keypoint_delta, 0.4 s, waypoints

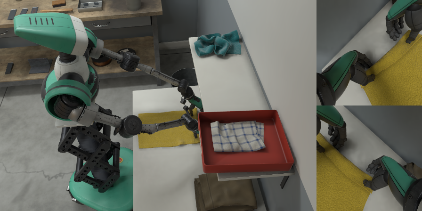R 158 1442 1053, -12 99 7, 97 11 20, 28, tips 15 25 125, 21 68 125, 4 68 125, -12 69 122, -27 71 110. L 146 1442 1207, -12 99 -8, -97 -10 20, 28, tips 15 -25 124, 21 -68 125, 4 -68 125, -13 -69 121, -27 -71 109. Base. Camera 2241, -4 74 67, 100 6 0

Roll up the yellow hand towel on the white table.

R494499491496500496504501501t499500500i500500500m500500500r500500500l500500500 L500500500496500501504501500t500501500i500499501l500500500 B500500500
